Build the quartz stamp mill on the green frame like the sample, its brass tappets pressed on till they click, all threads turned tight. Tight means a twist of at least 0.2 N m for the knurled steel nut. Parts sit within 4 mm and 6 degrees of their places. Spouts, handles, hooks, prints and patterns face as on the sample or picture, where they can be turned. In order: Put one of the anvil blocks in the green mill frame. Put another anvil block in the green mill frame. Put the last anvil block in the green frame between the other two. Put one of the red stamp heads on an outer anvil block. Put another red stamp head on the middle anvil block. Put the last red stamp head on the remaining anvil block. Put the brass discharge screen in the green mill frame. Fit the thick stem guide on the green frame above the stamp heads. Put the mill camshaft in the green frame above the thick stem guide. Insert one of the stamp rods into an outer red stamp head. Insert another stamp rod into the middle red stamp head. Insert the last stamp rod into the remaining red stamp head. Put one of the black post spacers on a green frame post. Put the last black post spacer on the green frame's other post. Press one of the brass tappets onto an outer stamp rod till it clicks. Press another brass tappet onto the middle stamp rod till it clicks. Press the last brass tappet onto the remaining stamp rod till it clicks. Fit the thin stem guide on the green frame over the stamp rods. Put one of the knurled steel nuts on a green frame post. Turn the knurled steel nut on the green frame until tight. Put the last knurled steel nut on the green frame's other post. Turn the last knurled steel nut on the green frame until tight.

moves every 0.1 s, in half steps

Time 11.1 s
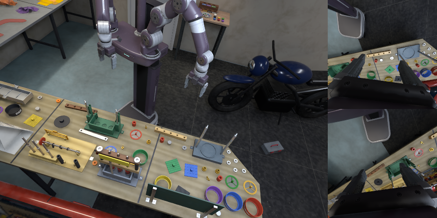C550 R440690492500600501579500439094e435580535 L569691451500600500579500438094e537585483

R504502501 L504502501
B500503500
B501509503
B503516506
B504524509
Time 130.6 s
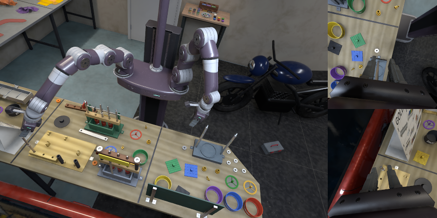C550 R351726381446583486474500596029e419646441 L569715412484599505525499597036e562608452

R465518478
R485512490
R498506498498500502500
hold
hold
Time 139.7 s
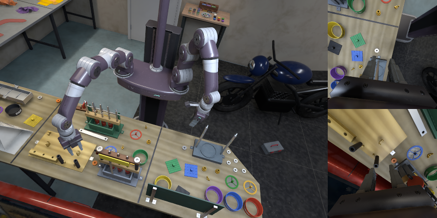C550 R416747369510599488579499562039e432651431 L569715412484599505525500597036e562608452

R489552440483526489500
R494540463487518492500
R497528481490514496500
R499514494494508499500
hold
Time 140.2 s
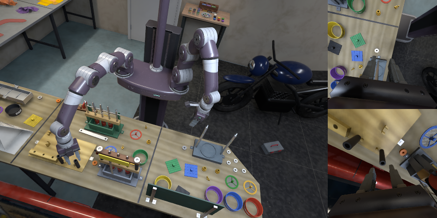C550 R414754361513597478586499550039e429662428 L569715412484599505525499597036e562608452

hold
hold
R503520505
R505538507
R505542505
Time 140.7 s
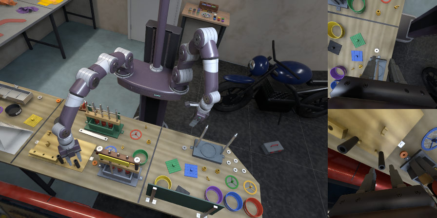C550 R415759362513597478586500551039e429665428 L569715412484599505525499597036e562608452

R502536502
R500526502
R500516502
hold
hold
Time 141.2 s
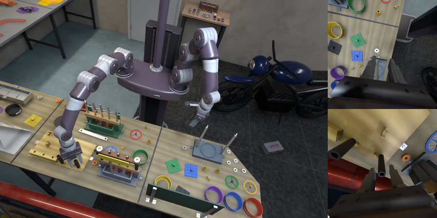C550 R415764362513597478586500550039e429669427 L569715412484599505525499597036e562608452

hold
R500502500500500500461
hold
hold
hold
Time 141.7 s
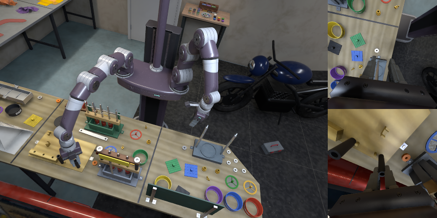C550 R415764361513597478586500550017e429669427 L569715412484599505525499597036e562608452

R502488502
R501468504
R503452509500498500500
R509444520500494498500
R516436537500492498500
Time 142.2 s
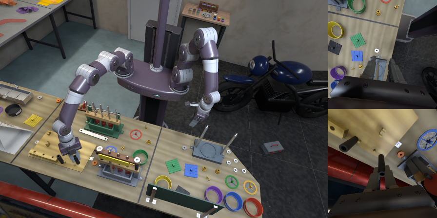C550 R416753364514597478585499553017e430660429 L569715412484599505525499597036e562608452

R522430554500490500500
R528424563502490500500
R532422568502490500500
R533424570502490500500
R533426570504490501500
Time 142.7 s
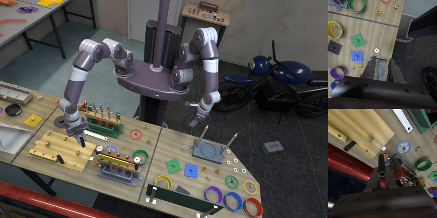C550 R423734380515597479581501559017e435634441 L569715412484599505525499597036e562608452

R537426571504488501500
R541428571504484501500
R547436574504482501500
R555444576502482500500
R560450578502482498500
